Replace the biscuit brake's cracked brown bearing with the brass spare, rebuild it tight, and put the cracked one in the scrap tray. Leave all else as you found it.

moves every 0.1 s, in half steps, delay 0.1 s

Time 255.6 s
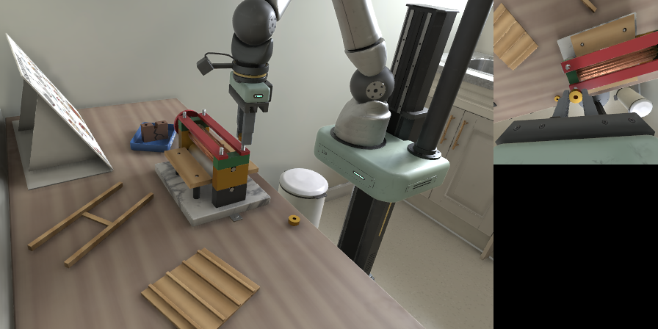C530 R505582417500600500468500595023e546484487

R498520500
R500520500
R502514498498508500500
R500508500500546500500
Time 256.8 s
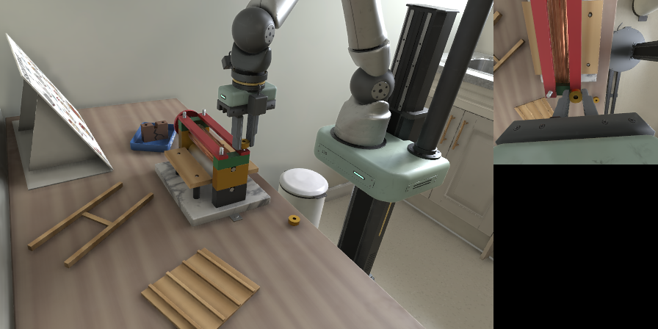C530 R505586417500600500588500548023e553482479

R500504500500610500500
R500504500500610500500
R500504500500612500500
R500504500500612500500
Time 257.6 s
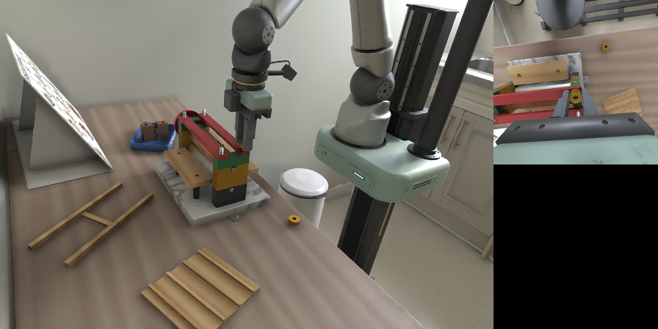C530 R505586417500600500539500408023e559481473

R500504500500610500500
R500504500500612500500
R500504500500612500500
R500504500500610500500
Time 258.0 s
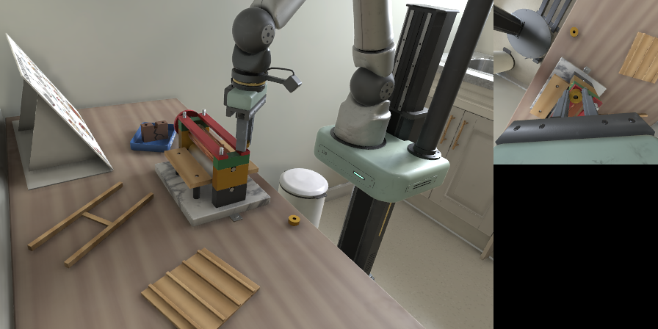C530 R505586417500600500458500409023e561480470

R500504500500610500500
R500504500500610500500
R500504500500606500500
R500504500500582500500
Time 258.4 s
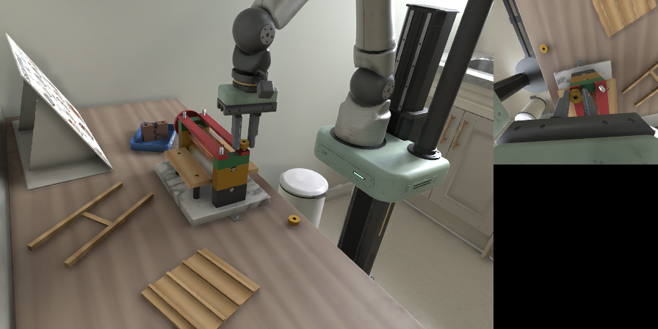C530 R505586417500600500405500470023e563480468

R500504500500552500500
R500504500500526500500
hold
hold
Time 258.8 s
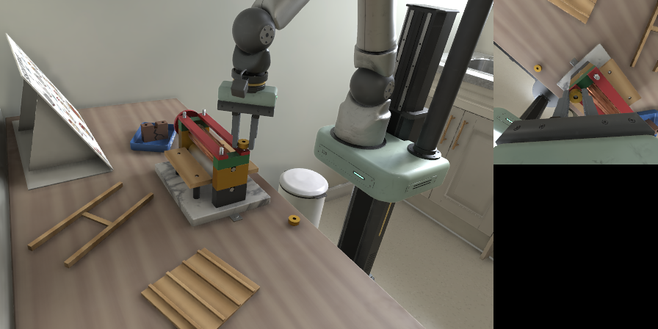C530 R505586417500600500401500513023e564480467

R500504500500500500513
hold
hold
hold
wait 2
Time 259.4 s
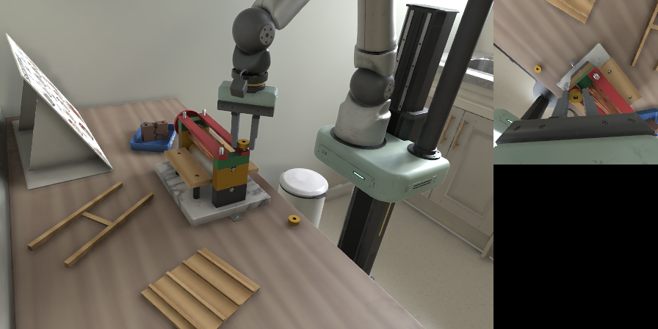C530 R505586417500600500401500513036e564480466

R500500500500494500500
R500500500500454500500
R500500500500412500500
R500500500500394500500
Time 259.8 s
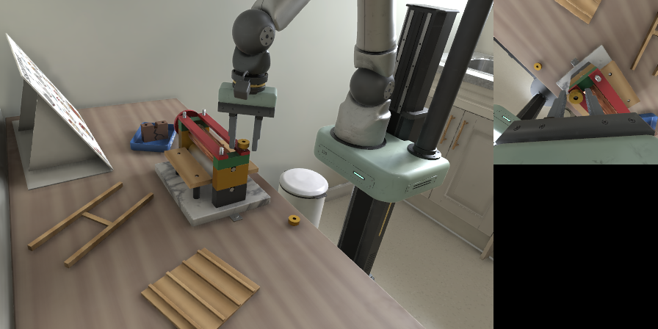C530 R505587417500600500400500498036e564480467

R500500500500392500500e486500516
R500500500500390500500
R500500500500390500500
R500500500500392500500
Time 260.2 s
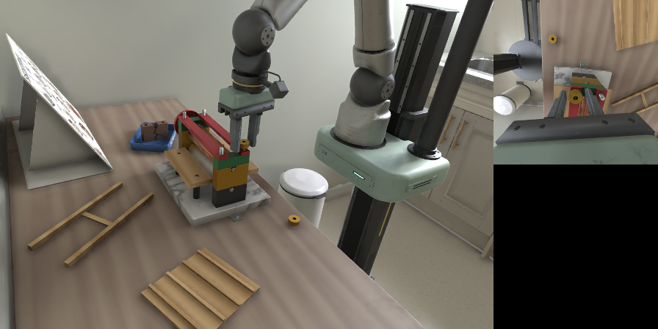C530 R505587417500600500433500426036e561480470

R500500500500392500500
R500500500502390500500
R500500500502390500500
R498498500500390500500
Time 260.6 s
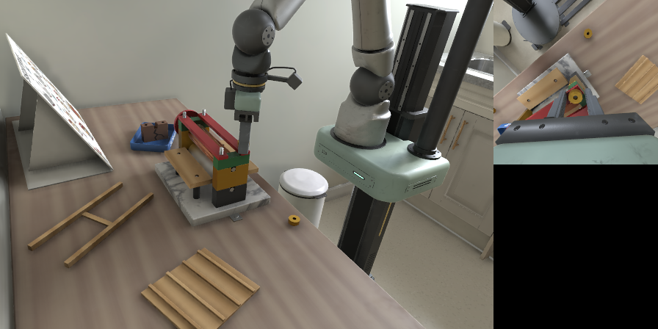C530 R505587417500600500510500401036e559480472

R500498500500392500500
R500500500500392500500
R500500500500390500500
R500500500500390500500e482504518
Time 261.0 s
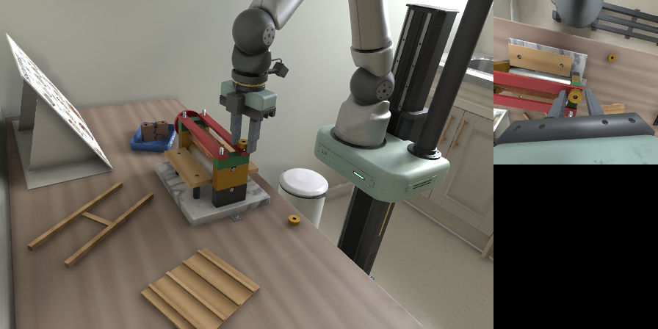C530 R505587417500600500580500441036e557481474

R500500500500392500500
R498500502500392500500
R500500500500390500500
R502500500500390500500
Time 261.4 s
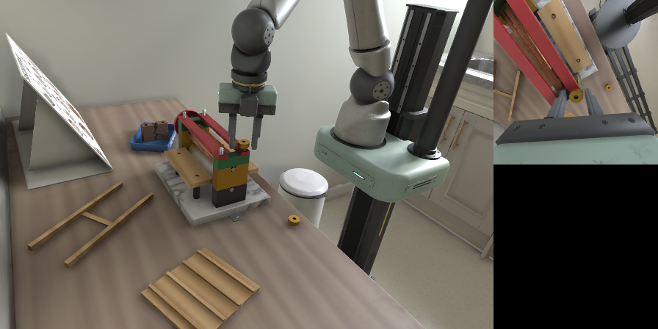C530 R505586417500600500598500520036e554482478

R500500500500392500500
R500500500500392500500
R500500500500390500500
R500500500500390500500
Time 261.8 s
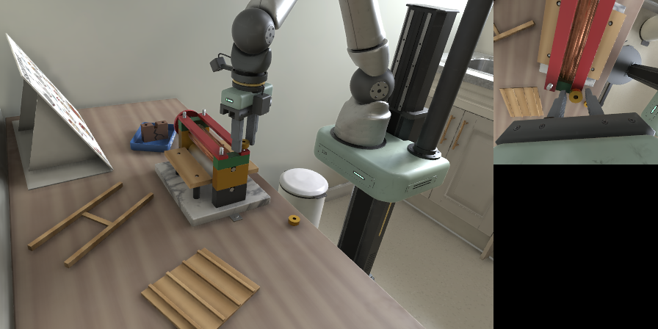C530 R505586417500600500551500586036e550483482

R500500500500392500500e473512526
R500500500500392500500
R500500500500396500500
R500500500500426500500
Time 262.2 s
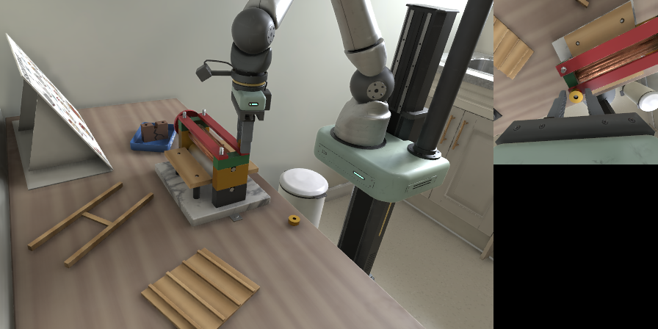C530 R505586417500600500471500596036e544485487

R500500500500462500500
R500500500500486500500
hold
hold
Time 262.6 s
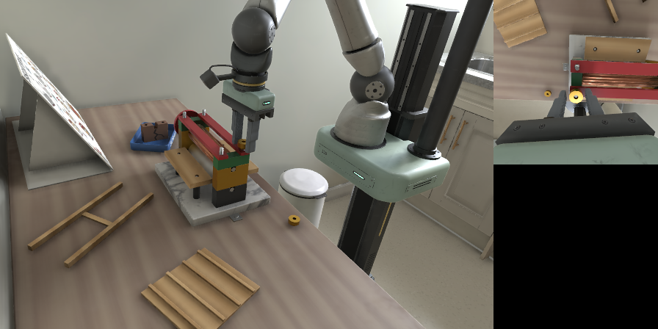C530 R505586417500600500438500578036e541487489

R500500500500500500464
hold
hold
hold
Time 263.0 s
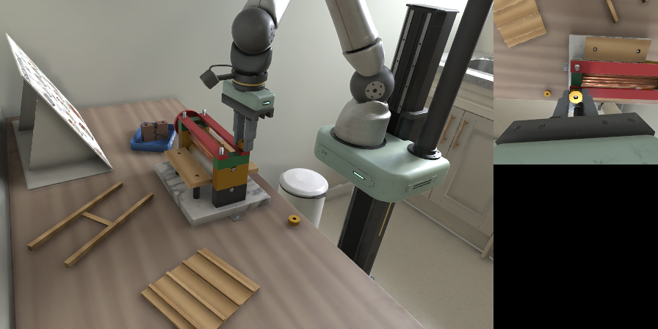C530 R505586417500600500438500578023e541487489

R500500500500508500500
R500502500500548500500
R500502500500588500500
R500502500500606500500
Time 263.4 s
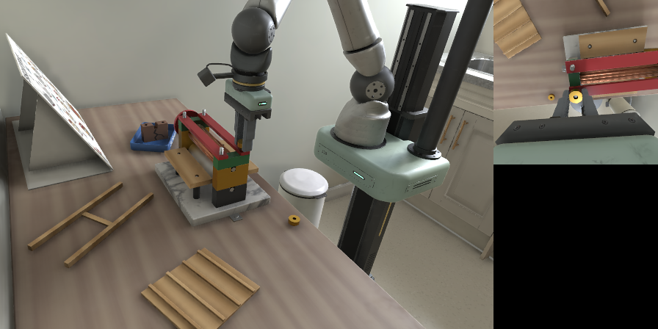C530 R505586417500600500459500591023e543486488

R500502500500608500500
R500502500500608500500
R500502500500610500500
R500502500500610500500
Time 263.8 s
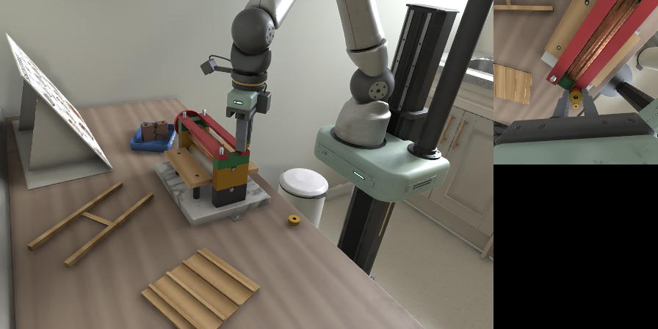C530 R505586417500600500539500592023e549483483

R500502500500608500500
R500502500500608500500
R500502500500610500500
R500502500500610500500
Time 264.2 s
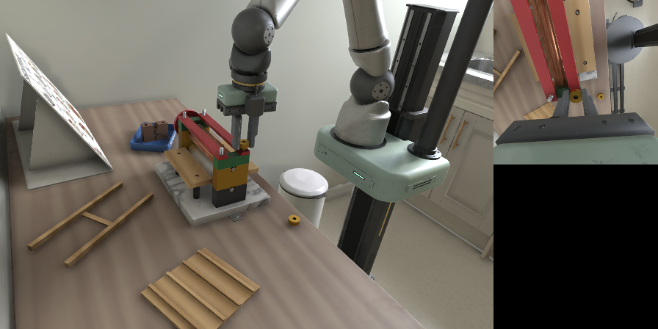C530 R505586417500600500595500532023e553482478

R500502500500608500500
R500502500500608500500
R500502500500610500500
R500502500500610500500e507500491
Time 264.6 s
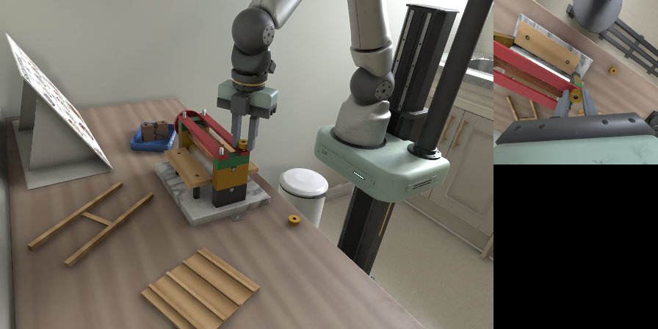C530 R505586417500600500588500452023e557481475

R500502500500610500500
R500502500500610500500
R500502500500608500500
R500502500500608500500
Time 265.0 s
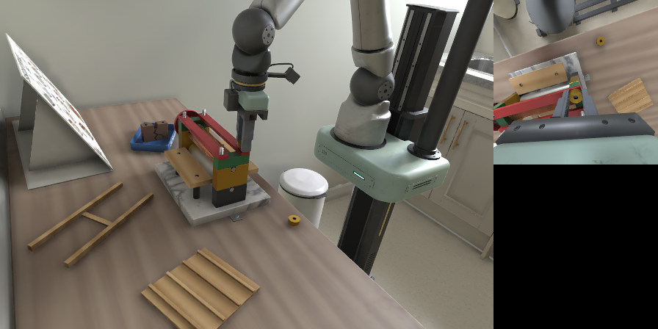C530 R505586417500600500523500403023e559481473

R498500500500610500500
R498500500500610500500
R500500500500608500500
R500500500500608500500
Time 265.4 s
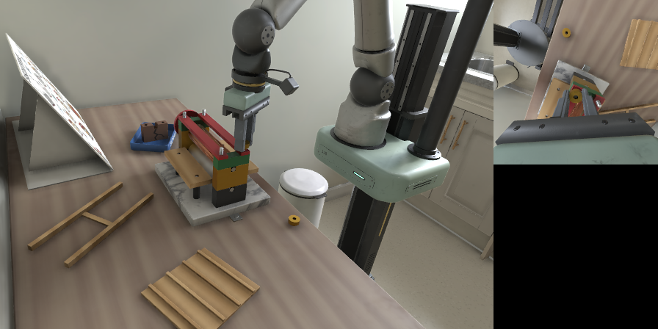C530 R505586417500600500443500418023e561480470

R500500500500610500500
R500502500500610500500
R500502500500604500500
R500500500500572500500
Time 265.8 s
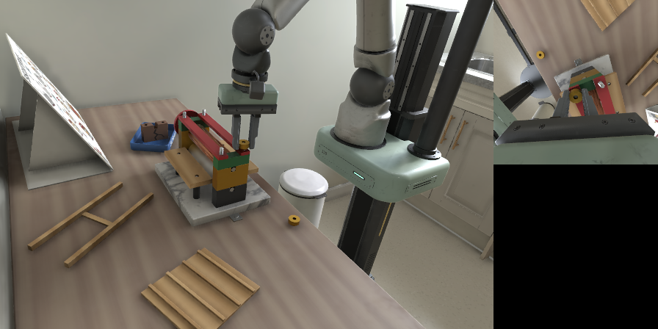C530 R505586417500600500401500486023e563480467

R500500500500538500500
R500500500500516500500
hold
hold
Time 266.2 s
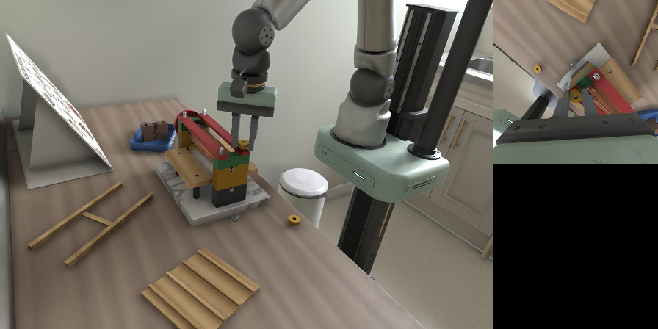C530 R505587417500600500401500513023e564480466

R500500500500500500513
hold
hold
hold
R500500500500492500500
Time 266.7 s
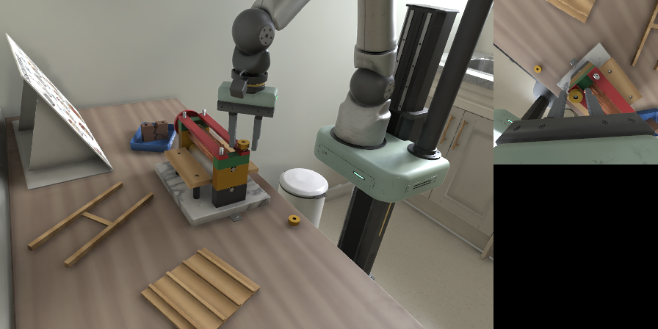C530 R505586417500600500401500514036e564480466

R500500500500454500500
R500500500500412500500
R500500500500394500500
R500500500500392500500e486500516
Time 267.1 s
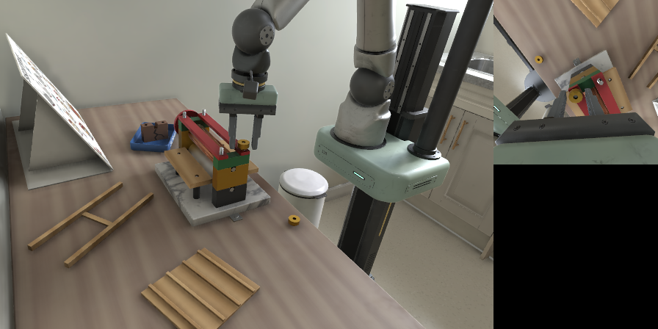C530 R505586417500600500402500479036e563480467

R500500500500390500500
R498502502500390500500
R500502500500392500500
R500500500500392500500
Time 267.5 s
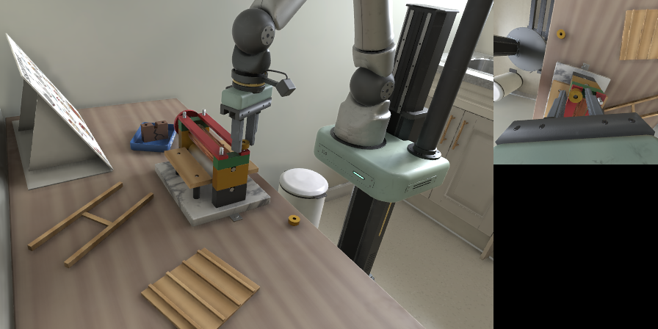C530 R505587417500600500450500413036e561480470

R500500500500390500500
R500500500500390500500
R500500500502392500500
R500500500502392500500
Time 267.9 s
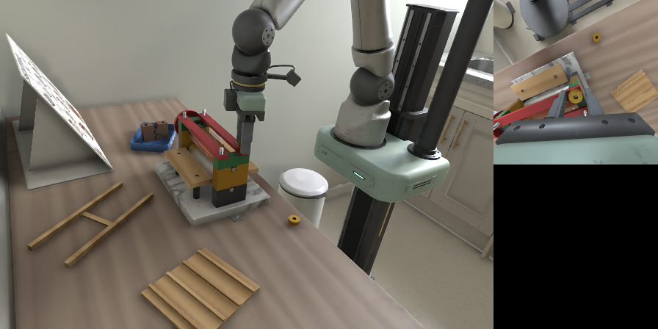C530 R505587417500600500531500405036e559481473

R500500500500392500500
R500500500500390500500
R500500500500390500500
R500500500500392500500e482504518
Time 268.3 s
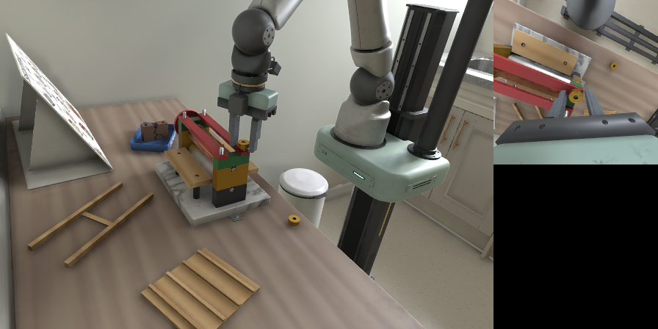C530 R505587417500600500591500459036e556481475

R500500500500392500500
R500500500500390500500
R500500500500390500500
R500500500500392500500
